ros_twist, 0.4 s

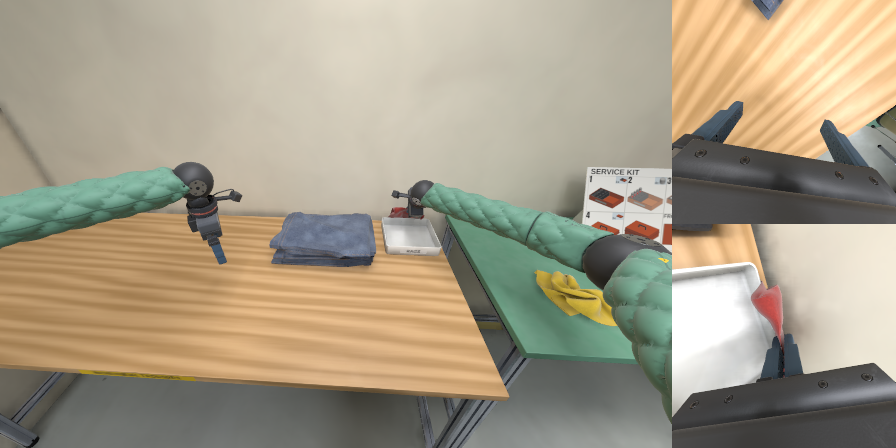R 1103 -256 911, 70 0 -72, 72 0 70, 4. L 707 369 1002, 9 0 -100, -87 -49 -8, 109. Base. Head 3 33. Camera 154 7 1455, 83 4 -55, 5 -100 0

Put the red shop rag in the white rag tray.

right_twist: {linear: {x: -0.058, y: -0.001, z: -0.052}, angular: {x: 0.01, y: 0.01, z: 0.00}}
right_gripper: {position: 0.003}
left_twist: {linear: {x: 0.000, y: 0.000, z: 0.000}, angular: {x: 0.00, y: 0.00, z: 0.00}}
left_gripper: {position: 0.109}
cmd_vel: {linear: {x: 0.000, y: 0.000}, angular: {z: 0.000}}
head: {pan: 0.00, tilt: 0.00}
